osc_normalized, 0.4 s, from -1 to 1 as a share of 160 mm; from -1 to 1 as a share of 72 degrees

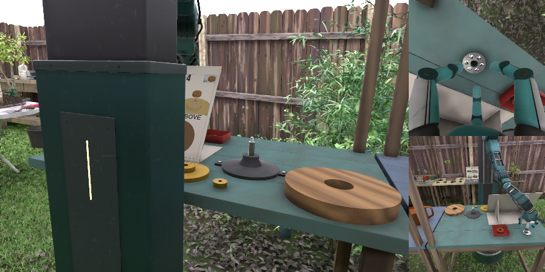R 461 242 49, 0 -1 -100, 5 -100 1, 60, tips 0 -38 152, 33 19 152, -34 19 152. Base. Camera -475 -343 239, 88 41 -22, 43 -90 3

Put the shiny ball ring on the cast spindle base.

[0.006, 0.018, 0.003, 0.001, -0.001, -0.014, 0.18, 0.000, 0.000, 0.000, 0.000, 0.000, 0.000, 0.000, 0.000, 0.000, 0.000, 0.000, 0.000]
